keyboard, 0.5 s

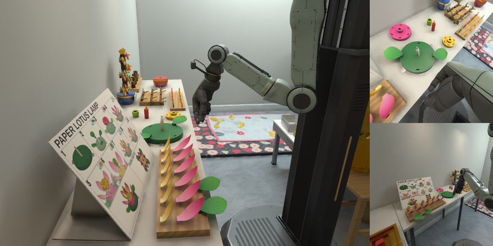R 59 410 1029, -5 82 -57, -31 53 79, 7, tips 19 37 149, 21 75 151, 8 52 89, -13 49 79. Base. Camera 517, 0 38 92, 100 0 0

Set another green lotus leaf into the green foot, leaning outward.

> d13 r6 s84 i11 q47 l1
